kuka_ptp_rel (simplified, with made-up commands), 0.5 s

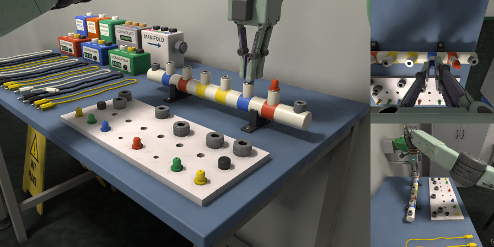R joints -16 109 86 71 73 99 -59, 782 -220 910, 0 0 -100, 3 -100 0, 11. Torso joints 551. Base. Camera 252 -593 1099, 62 66 -43, 72 -69 -2

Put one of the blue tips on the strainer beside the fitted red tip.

PTP_REL {A1 -0.06, A2 -0.14, A3 0.10, A4 0.20, A5 0.08, A6 -0.19, A7 -0.09}
GRIP(22.8)
